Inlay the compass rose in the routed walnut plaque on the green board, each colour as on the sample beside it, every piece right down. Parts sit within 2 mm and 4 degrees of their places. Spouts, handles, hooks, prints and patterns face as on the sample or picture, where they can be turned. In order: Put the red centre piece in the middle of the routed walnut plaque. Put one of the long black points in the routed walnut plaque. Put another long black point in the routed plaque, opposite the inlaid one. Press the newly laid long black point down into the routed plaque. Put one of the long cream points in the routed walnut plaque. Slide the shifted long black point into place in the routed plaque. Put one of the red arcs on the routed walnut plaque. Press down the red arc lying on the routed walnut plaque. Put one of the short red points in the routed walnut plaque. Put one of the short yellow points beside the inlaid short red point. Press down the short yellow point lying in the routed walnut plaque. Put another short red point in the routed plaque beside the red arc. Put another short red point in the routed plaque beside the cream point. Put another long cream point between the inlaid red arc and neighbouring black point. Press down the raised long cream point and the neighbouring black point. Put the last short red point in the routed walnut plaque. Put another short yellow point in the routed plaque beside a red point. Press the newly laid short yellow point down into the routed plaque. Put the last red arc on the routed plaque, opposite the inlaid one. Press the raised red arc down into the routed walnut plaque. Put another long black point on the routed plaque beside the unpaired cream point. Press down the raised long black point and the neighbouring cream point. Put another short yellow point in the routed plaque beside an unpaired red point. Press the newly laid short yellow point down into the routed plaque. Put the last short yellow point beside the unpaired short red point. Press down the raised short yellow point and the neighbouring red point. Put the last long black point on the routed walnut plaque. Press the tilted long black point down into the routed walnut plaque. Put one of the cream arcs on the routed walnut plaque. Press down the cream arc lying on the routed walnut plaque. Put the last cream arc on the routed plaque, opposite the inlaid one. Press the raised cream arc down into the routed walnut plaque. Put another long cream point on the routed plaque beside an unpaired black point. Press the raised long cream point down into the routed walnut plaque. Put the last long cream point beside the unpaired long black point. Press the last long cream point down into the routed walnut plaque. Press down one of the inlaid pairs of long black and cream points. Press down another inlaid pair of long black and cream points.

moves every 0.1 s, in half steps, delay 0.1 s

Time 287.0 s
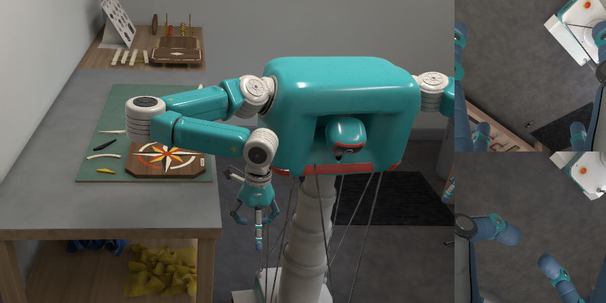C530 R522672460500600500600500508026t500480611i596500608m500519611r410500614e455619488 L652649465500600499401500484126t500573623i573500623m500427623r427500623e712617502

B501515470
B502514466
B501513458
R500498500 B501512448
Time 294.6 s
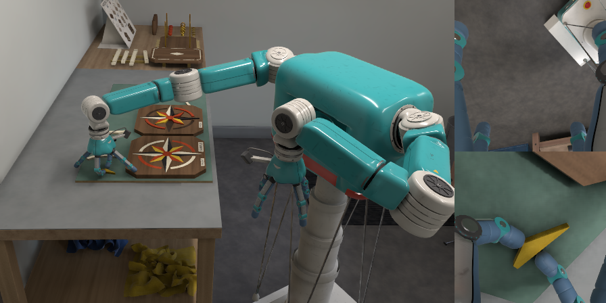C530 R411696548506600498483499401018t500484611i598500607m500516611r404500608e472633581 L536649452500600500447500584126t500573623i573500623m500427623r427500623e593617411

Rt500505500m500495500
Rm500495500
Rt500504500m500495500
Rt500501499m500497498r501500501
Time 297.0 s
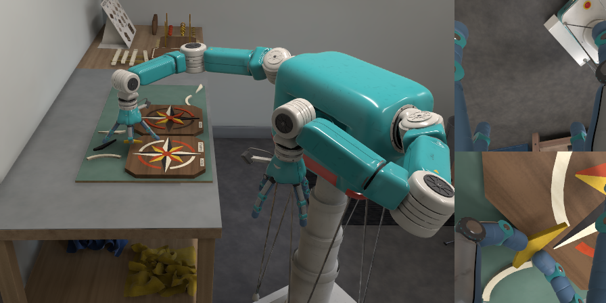C530 R427686585504600499518498402012t500487611i587500616m500513611r411500615e475628633 L536649452500600500446500584126t500573623i573500623m500427623r427500623e593617411

R545496594497474501500r501500501
R546498595497472501500e553450573 Le501500498
R545498594498474499500
R545496594498474499500t500503499m500496498r499500499
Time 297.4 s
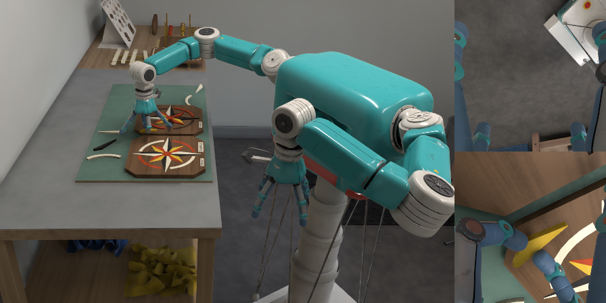C530 R437686606503600499538498408012t500487611i587500616m500512612r411500615e486619652 L536649452500600500446500584126t500573623i573500623m500427623r427500623e593617411

R544496596499474502500
R546498597499474502500
R546498597498474499500
R544496596498472499500
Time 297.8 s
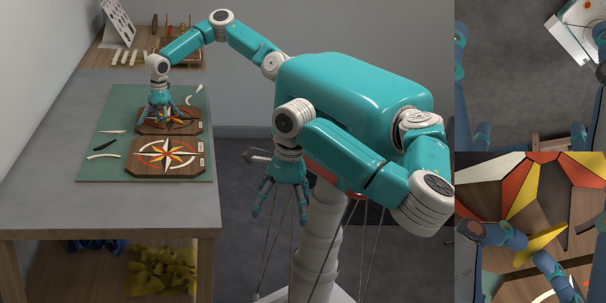C530 R446686627503600498556497417011t500488611i587500616m500513612r413500616e499606662 L536649452500600500446500584126t500573623i573500623m500427623r427500623e593617411

R543496593497472501500
R538498584499476502500
R533498572500480500500
R526502555500484500500
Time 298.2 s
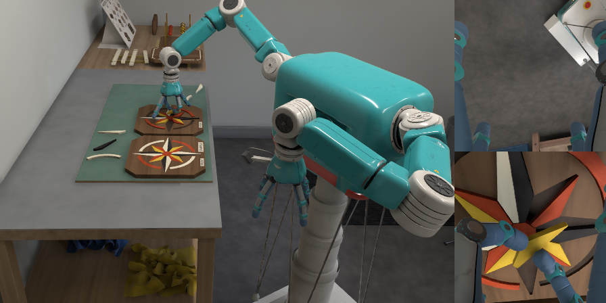C530 R455686646503600498571497429011t500488611i587500616m500513612r413500616e509592664 L536649452500600500446500584126t500573623i573500623m500427623r427500623e593617411

R518506536500490500500
R512510521500494500500
R505512512
R503508504
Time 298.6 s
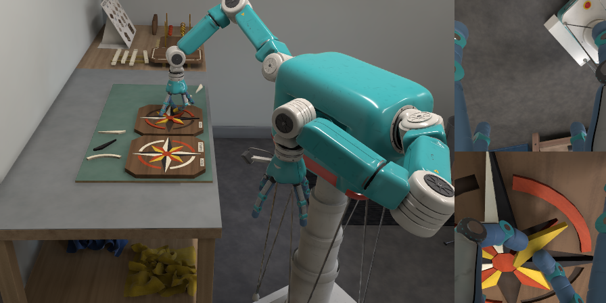C530 R458688654503600498576496435011t500488611i587500616m500513612r413500616e512589664 L536649452499600500446500584126t500573623i573500623m500427623r427500623e593617411

R502502501
hold
hold
R498500499499498497500
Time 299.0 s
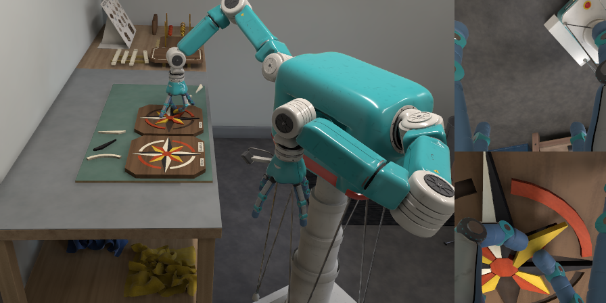C530 R458689654503600498576496435011t500488611i587500616m500513612r413500616e512589664 L536649452499600500446500584126t500573623i573500623m500427623r427500623e593617411

R496502500
R496504500
R500504500
R502504501
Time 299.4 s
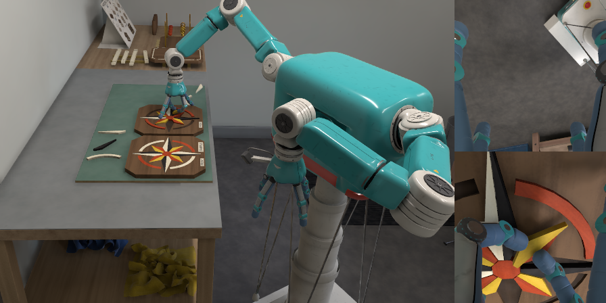C530 R457690654504600497576495435011t500488611i587500616m500513612r413500616e511591664 L536649452499600500446500584126t500573623i573500623m500427623r427500623e593617411

R502506501
R500504500
R500502500
R500500496
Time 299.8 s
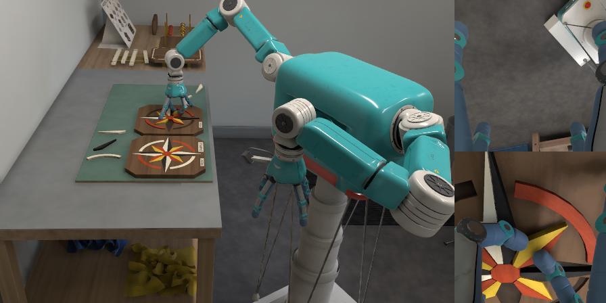C530 R457691654504600497576495435011t500488611i587500616m500513612r413500616e510592664 L536649452499600500446500584126t500573623i573500623m500427623r427500623e593617411

R497500492501500498500
R497500492
R499500493
R500500496
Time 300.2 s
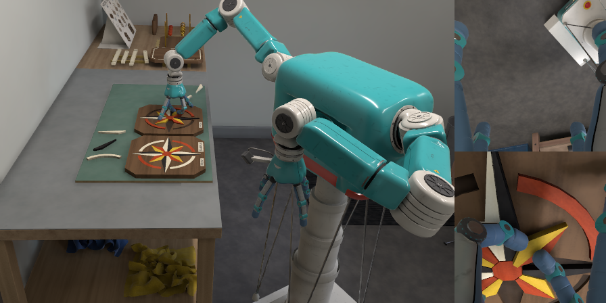C530 R457692652504600497576495435011t500488611i587500616m500513612r412500616e510592664 L536649452499600500446500584126t500573623i573500623m500427623r427500623e593617411

hold
R501504498
R501508498
hold
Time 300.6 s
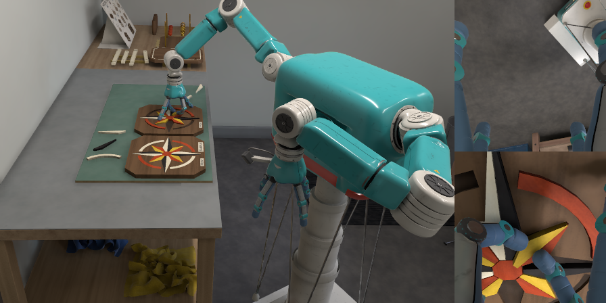C530 R457692652504600497576495435011t500488611i587500616m500513612r412500615e510592664 L536649452499600500446500584126t500573623i573500623m500427623r427500623e593617411

hold
hold
R501502498
R501500498
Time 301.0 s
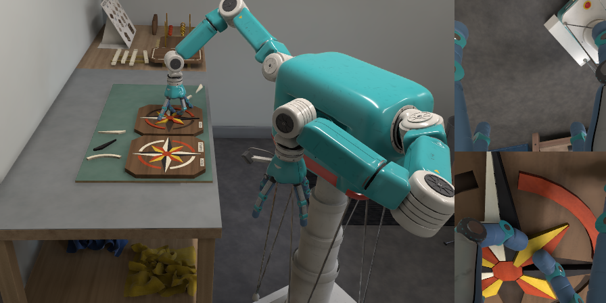C530 R457692652503600497576495435011t500488611i587500616m500513612r411500615e509593664 L536649452499600500446500584126t500573623i573500623m500427623r427500623e593617411

hold
hold
R501502498
R501504498
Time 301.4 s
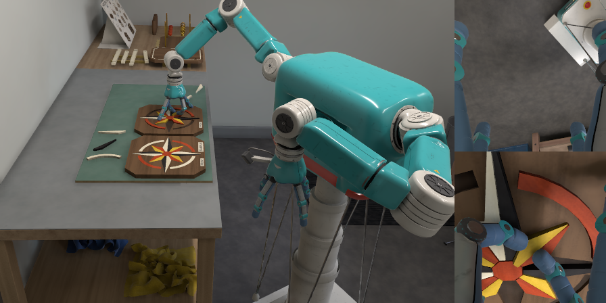C530 R457692652504600497576495435011t500488611i587500616m500513612r411500615e510593664 L536649452499600500446500584126t500573623i573500623m500427623r427500623e593617411

hold
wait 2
R501502498
R501500498
R502500496
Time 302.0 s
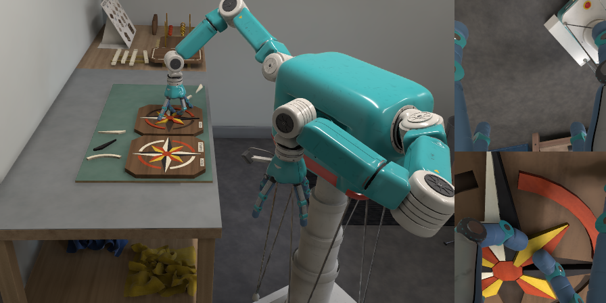C530 R457692652503600497576495435011t500488611i587500616m500513612r411500615e509593664 L536649452499600500446500584126t500573623i573500623m500427623r427500623e593617411

hold
R504502497
R504504497
hold
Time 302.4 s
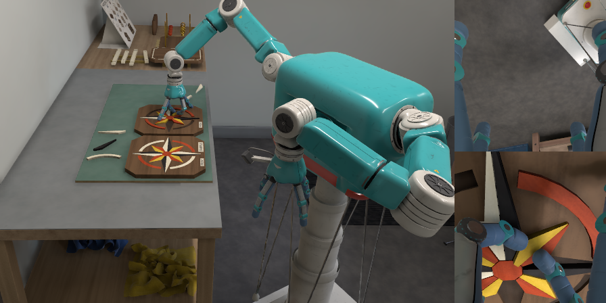C530 R457692652503600497576495435011t500488611i587500616m500512612r411500615e510592664 L536649452499600500446500584126t500573623i573500623m500427623r427500623e593617411

hold
Rt500501499i502500499m500498499r499500500
Rt500501500i501500500m500500501
Rt500498500m500502500
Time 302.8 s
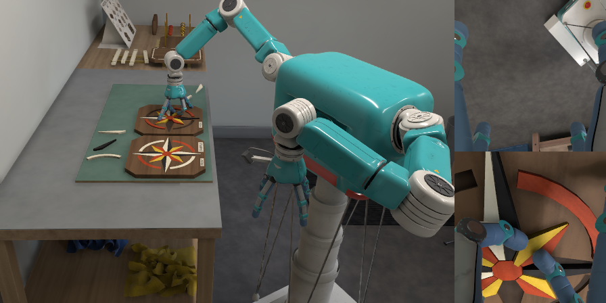C530 R457692652503600497576496435011t500488611i587500616m500512612r411500614e510592664 L536649452499600500446500584126t500573623i573500623m500427623r427500623e593617411

Rt500498500m500503500r501500501
Rr502500502
R501502498
R500496500t500493501i502500498m500506500r501500501
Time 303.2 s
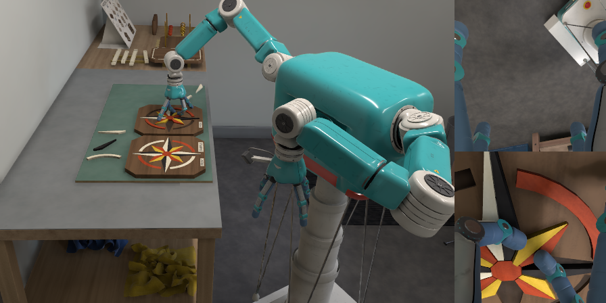C530 R457692651504600497576495435015t500486611i586500617m500514612r409500613e509593664 L536649452499600500446500584126t500573623i573500623m500427623r427500623e593617411

R500486500t500492500i508500494r498500498
R507476508504500496500t500494500r499500499
R520470523514500489500t500499499i506500495m500502499r496500496
R529470532521500484500t500501500i504500497r494500495
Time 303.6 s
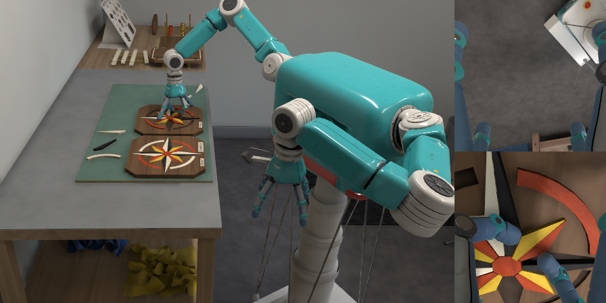C530 R457690652505600499576495435027t500479611i590500614m500519612r409500613e510591664 L536649452500600500446500584126t500573623i573500623m500427623r427500623e593617411

R531472536522498482500i503500497
R530474535523498480500r494500495
R529474532525500481500r498500498
R523476530525500481500i506500495r499500499
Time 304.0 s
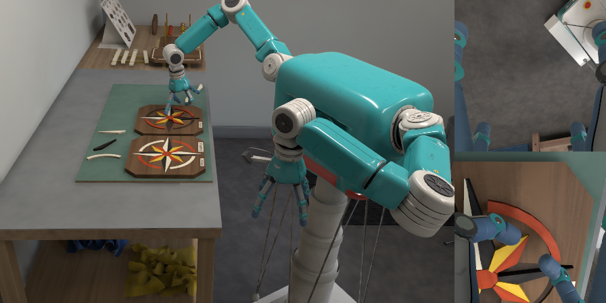C530 R464684660518597516576496435026t500480611i592500612m500520611r405500609e511589663 L536649452499600500446500584126t500573623i573500623m500427623r427500623e593617411

R521476526525500481500
R519476521525500481500
R514476516525498481500i502500498
R510482512525498481500
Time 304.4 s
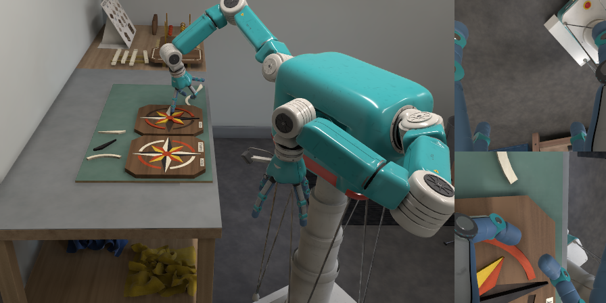C530 R469679666531589534575499434026t500480611i596500609m500520611r404500609e510590663 L536649452499600500446500584126t500573623i573500623m500427623r427500623e593617411

R506490505521500484500
R504498502514500489500i502500499
R502504501
R502508501501500498500i502500498
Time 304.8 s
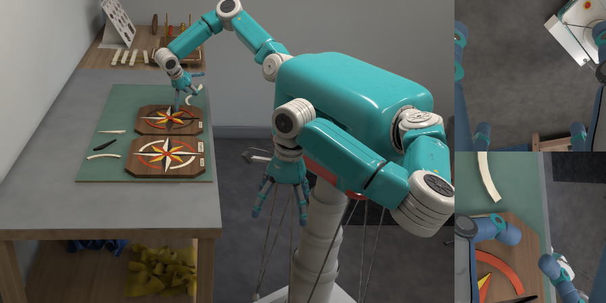C530 R470676668541578547576500435026t500480611i595500610m500520611r404500609e506596664 L536649452499600500446500584126t500573623i573500623m500427623r427500623e593617411

R503512504501500498500i501500499
R504516504504500497500
R504520504504500497500
R504524504504500496500
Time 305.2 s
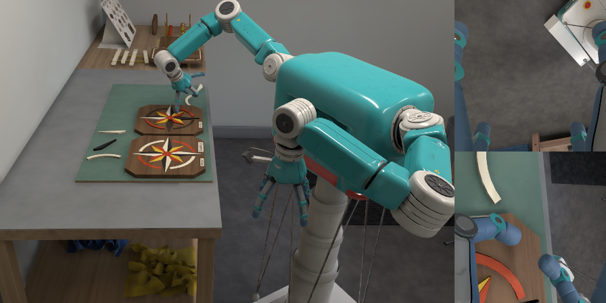C530 R471678668541577548576501435026t500480611i597500608m500520611r403500608e506597664 L536649451499600500446500584126t500573623i573500623m500427623r427500623e593617411

hold
hold
hold
hold
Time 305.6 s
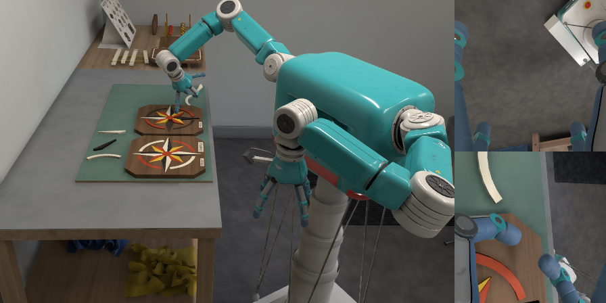C530 R471678668539579547576501435026t500480611i597500608m500520611r403500608e506596664 L536649451499600500446499584126t500573623i573500623m500427623r427500623e593617411

hold
R502506501506500492500
R501494498504500493500
R513490488r501500500
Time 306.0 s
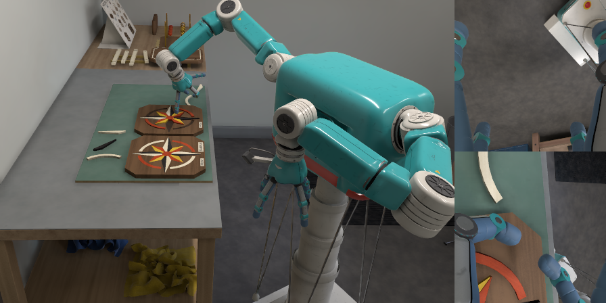C530 R471678668539579547576501435026t500480611i597500608m500520611r404500608e507596664 L536649452499600500446500584126t500573623i573500623m500427623r427500623e593617411

R525490481
R520496487503500499500
R508506497r499500499
R501510503501500498500r500500501 L499498502
